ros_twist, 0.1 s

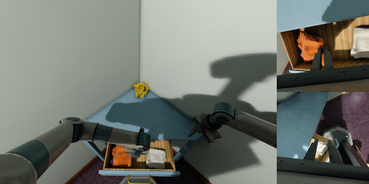R 368 -300 933, -4 13 -99, -97 -24 0, 35. L 330 45 762, 1 27 -96, -2 -96 -27, 8. Base. Head 0 49. Camera 133 -2 1596, 66 0 -75, 0 -100 0

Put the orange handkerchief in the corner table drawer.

right_twist: {linear: {x: 0.000, y: 0.000, z: 0.000}, angular: {x: 0.00, y: 0.00, z: 0.00}}
right_gripper: {position: 0.035}
left_twist: {linear: {x: 0.000, y: -0.074, z: -0.051}, angular: {x: 0.04, y: -0.01, z: 0.01}}
left_gripper: {position: 0.005}
cmd_vel: {linear: {x: 0.000, y: 0.000}, angular: {z: 0.00}}
head: {pan: 0.00, tilt: 0.00}
